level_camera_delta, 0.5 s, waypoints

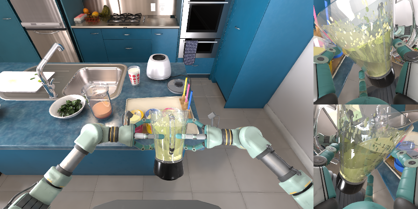R 100 505 357, -96 19 19, 27 75 60, 121, tips 0 -75 146, 54 46 145, -43 42 145. L -2 509 359, 98 19 11, 21 -76 -62, 120, tips 0 76 146, 49 -47 145, -45 -41 145. Base. Head 0 43. Camera 643, 0 69 73, 100 0 0

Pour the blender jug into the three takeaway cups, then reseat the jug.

R523491499494497503484t500508502i497484503m500482502 L550489500493501497485t500492502i501518503m501516502 B500500500
